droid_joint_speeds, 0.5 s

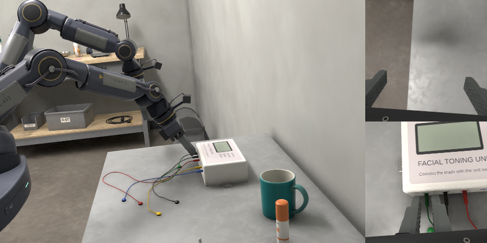R joints -37 76 -18 50 -22 41 44, 683 101 52, 50 0 -86, 1 -100 0, 15. L joints 3 30 -2 86 -22 54 5, 550 289 143, 18 0 -98, 0 -100 0, 110. Torso joints 475. Camera 605 -1104 491, 5 96 -27, 99 -8 -10

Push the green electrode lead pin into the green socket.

[-0.07, -0.25, -0.01, 0.21, 0.00, 0.05, -0.02, 0.87, 0.00, 0.00, 0.00, 0.00, 0.00, 0.00, 0.00, 0.00, 0.000]
